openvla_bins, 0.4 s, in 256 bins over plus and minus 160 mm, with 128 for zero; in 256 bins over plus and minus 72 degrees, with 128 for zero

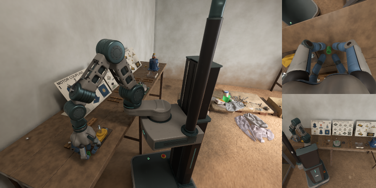R -271 294 682, 1 87 49, -98 10 -16, 34, tips 0 -27 157, 27 0 157, 0 26 157, -27 0 157. Base. Camera 617, -1 -87 -49

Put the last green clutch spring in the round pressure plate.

129 128 128 128 127 128 42 128 133 128 123 128 128 128 124 128 132 128 128 128 128 128
